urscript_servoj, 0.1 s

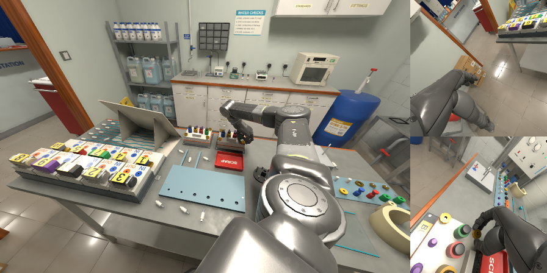R joints 82 79 -97 69 73 -106 145, 295 -670 76, 0 0 -100, -91 -41 0, 19, tips 8 31 123, 25 61 124, 9 69 126, -10 40 60, -21 39 54. L joints 66 108 -21 100 107 -95 4, 260 521 430, 0 0 -100, -100 0 0, 96, tips 15 12 123, 21 -106 124, 4 -106 125, -13 -107 122, -28 -104 102. Torso joints 330. Base. Head -48 38. Camera 56 -66 584, 52 -59 -62, -74 -67 1
servoj([1.4396, 1.3705, -1.6851, 1.1987, 1.2733, -1.8510, 2.5320]) # right
rq_move(206) # right
set_thumb([0.008, 0.031, 0.123]) # right
set_index([0.025, 0.061, 0.124]) # right
set_middle([0.009, 0.069, 0.126]) # right
set_ring([-0.010, 0.040, 0.060]) # right
set_little([-0.021, 0.039, 0.054]) # right
servoj([1.1538, 1.8893, -0.3660, 1.7526, 1.8738, -1.6636, 0.0635]) # left
rq_move(0) # left
set_thumb([0.015, 0.012, 0.123]) # left
set_index([0.021, -0.106, 0.124]) # left
set_middle([0.004, -0.106, 0.125]) # left
set_ring([-0.013, -0.107, 0.122]) # left
set_little([-0.028, -0.104, 0.102]) # left
set_torso([0.330])
set_base([0.000, 0.000, 0.0000])
set_head([-0.8407, 0.6554])

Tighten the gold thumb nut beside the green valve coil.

servoj([1.4390, 1.3733, -1.6856, 1.2039, 1.2742, -1.8508, 2.5306]) # right
rq_move(178) # right
set_thumb([0.013, 0.026, 0.124]) # right
set_index([0.025, 0.070, 0.125]) # right
set_middle([0.007, 0.069, 0.125]) # right
set_ring([-0.010, 0.040, 0.062]) # right
set_little([-0.021, 0.039, 0.057]) # right
